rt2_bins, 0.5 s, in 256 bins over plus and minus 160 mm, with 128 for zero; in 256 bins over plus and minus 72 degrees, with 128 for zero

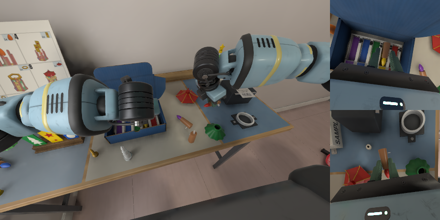R 527 -281 60, 10 -45 -89, -98 -21 0, 19. L 514 22 66, 58 5 -81, 8 -100 0, 28. Base. Camera 225 -15 394, 66 -12 -74, -19 -98 0

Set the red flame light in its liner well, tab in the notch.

0 125 208 156 129 128 185 223 112 209 151 124 134 152 125 128 128 128
